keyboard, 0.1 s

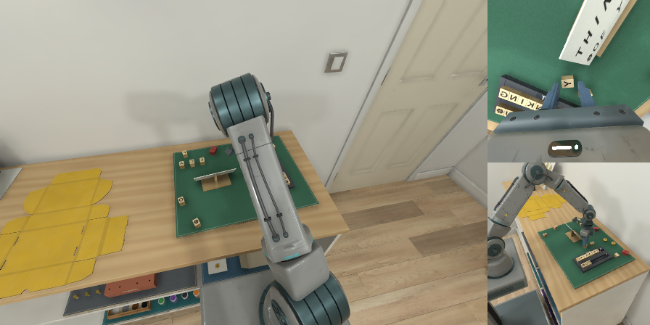R 9 661 606, 0 100 0, -76 0 65, 36. Base. Camera 720, 0 72 69, 100 0 0

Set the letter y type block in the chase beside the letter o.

> a1 f1 s3
